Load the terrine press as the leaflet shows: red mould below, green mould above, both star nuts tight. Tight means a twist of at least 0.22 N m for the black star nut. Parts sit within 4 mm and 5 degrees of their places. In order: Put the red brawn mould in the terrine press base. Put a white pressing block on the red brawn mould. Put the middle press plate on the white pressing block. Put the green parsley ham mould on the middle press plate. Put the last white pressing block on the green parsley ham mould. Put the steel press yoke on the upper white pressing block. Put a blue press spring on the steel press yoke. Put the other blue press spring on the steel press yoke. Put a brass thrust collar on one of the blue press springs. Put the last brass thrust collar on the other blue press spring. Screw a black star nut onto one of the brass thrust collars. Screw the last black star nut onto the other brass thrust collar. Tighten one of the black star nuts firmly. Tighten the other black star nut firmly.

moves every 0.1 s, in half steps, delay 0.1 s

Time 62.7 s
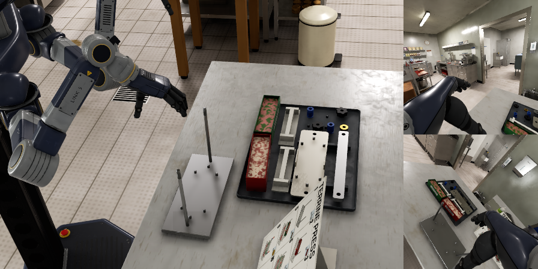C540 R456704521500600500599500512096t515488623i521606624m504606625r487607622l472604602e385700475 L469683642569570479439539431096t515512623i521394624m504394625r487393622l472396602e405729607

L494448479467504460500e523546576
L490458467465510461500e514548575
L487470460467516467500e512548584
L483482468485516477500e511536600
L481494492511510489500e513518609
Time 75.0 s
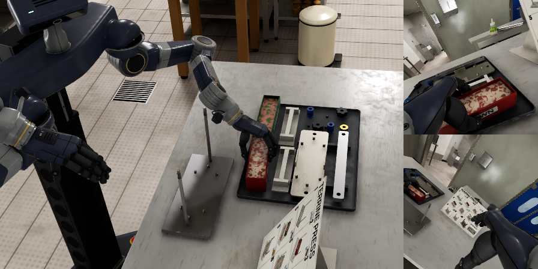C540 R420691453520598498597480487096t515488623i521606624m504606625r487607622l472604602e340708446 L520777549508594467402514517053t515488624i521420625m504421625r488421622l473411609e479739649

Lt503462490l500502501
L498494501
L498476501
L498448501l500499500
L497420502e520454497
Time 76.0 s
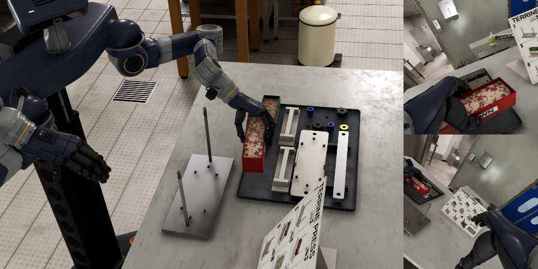C540 R420690453520598498597480487096t515488623i521606624m504606625r487607622l472604602e340708446 L516751541507594467403514518052t515488624i520421626m503421625r487421621l473412610e490724640

L450492415500504500500e542486410
L446498420499504498500e532494410
L435510439e522500420
L423522458500504500500t501462490m501511497e512508430
R496498505 L415530484e506516452
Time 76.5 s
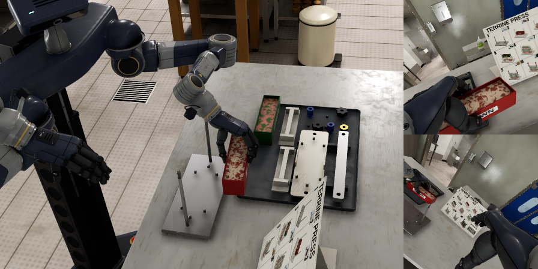C540 R420691453520598498597480487096t515488623i521606624m504606625r487607622l472604602e340708446 L502753522507594466403514520052t516488624i520421626m503421625r487421621l473412610e497722620

L413536508498504501500e498520468
L415540520498504501500e498526481
L418540525500504500500e496526475
L433532521e498520474
L451522515500502500500e497516480
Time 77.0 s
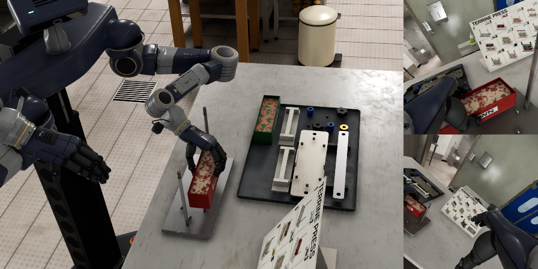C540 R420691453520598498597480487096t515488623i521606624m504606625r487607622l472604602e340708446 L479764524505594466404514524052t515488624i520421626m504421625r487421621l473412610e497729611

L473510511e497510490
L489502506e499504496
L496498505
hold
hold
L500494503
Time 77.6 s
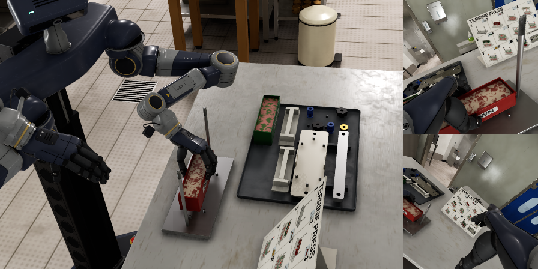C540 R420691453520598498597480487096t515488623i521606624m504606625r487607622l472604602e340708446 L474767526505594466404514524052t515488624i520421626m504421625r487421621l473412610e497731607

L500496503
L501504502501502502500
L502512503500504503500
L502514503500502503500
L500514503
L500514503500502500500
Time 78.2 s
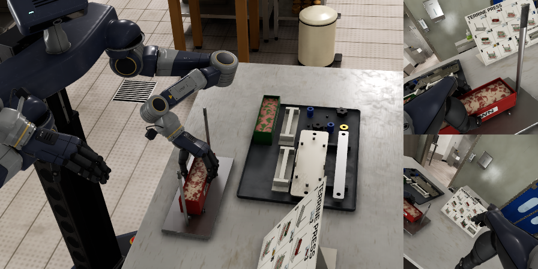C540 R420691453520598498597480487096t515488623i521606624m504606625r487607622l472604602e340708446 L474771525503594466404512526052t515488624i520421626m504421625r487421621l473412610e496733610

L498512504e499498506
hold
hold
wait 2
L500500503t501470494i500516497m501508498r501504500l499499500
Lt500490499i500505499m500503499r500501500
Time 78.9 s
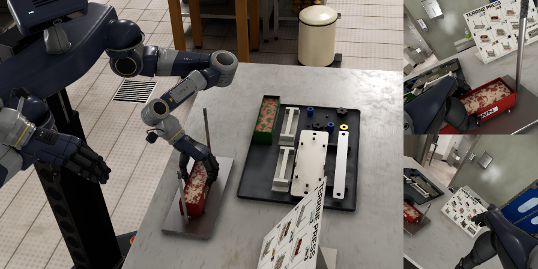C540 R420691453520598498597480487096t515488623i521606624m504606625r487607622l472604602e340708446 L474774525503594466404512527052t515488624i520421626m504421625r487421621l473412610e496733611

Lt500501500i500499500m500499500r500499500l500499500
Lt500502500i500498500m500498500r500498500l501498499
Lt500503500i500497500m500497500r500497500l501497499
Lt500503500i500496500m500496500r500496500
Lt500508499i500491500m500491500r500491500l499489496
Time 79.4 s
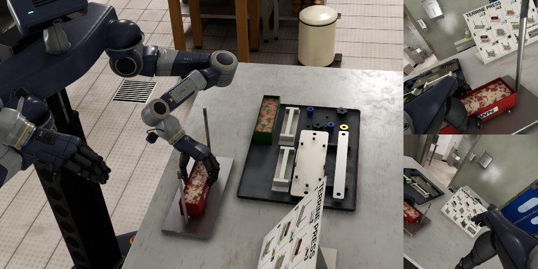C540 R420691453520598498597480487096t515488623i521606624m504606625r487607622l472604602e340708446 L474774525503594466404512527058t515492624i521418625m504419625r487419622l473411609e496733611

Lt500505500i500494500m500493500l499492497
Lt500502500m500496500l499496498
Lt500499500l500501501
Ll500503502
Lt500499500l500505502
